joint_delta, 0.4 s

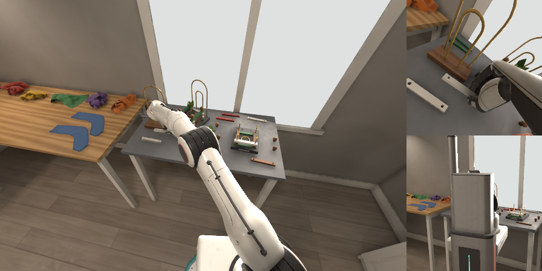R joints -35 62 50 -48 51 47, 795 420 63, 0 0 -100, 99 -11 0, 12, tips 22 51 176, 30 85 178, 5 84 178, -18 79 173, -39 82 155. Torso joints 502. Base. Camera 24 163 791, 71 3 -70, 4 -100 0

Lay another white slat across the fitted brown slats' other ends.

R544376621526484455488t502519494i499489496m500493497r500499500l500500500 B500500500
